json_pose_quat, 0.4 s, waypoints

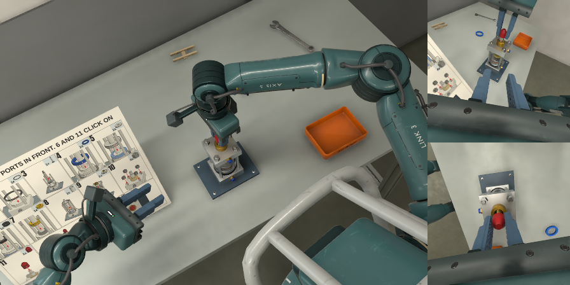R 491 -11 185, 0 1 -100, 99 11 0, 21. L 422 180 223, 30 -83 -47, -94 -34 0, 28. Base. Camera 43 138 1019, 46 -14 -88, -47 -88 -11
{"right": {"position": [0.491, -0.011, 0.185], "rotation": [0.001, -0.668, -0.744, -0.004], "gripper": 0.021}, "left": {"position": [0.422, 0.180, 0.223], "rotation": [0.295, 0.703, -0.492, 0.420], "gripper": 0.028}, "base": [0.000, 0.000, 0.000]}

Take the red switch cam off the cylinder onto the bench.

{"right": {"position": [0.490, -0.012, 0.224], "rotation": [0.001, -0.671, -0.742, -0.005], "gripper": 0.000}}
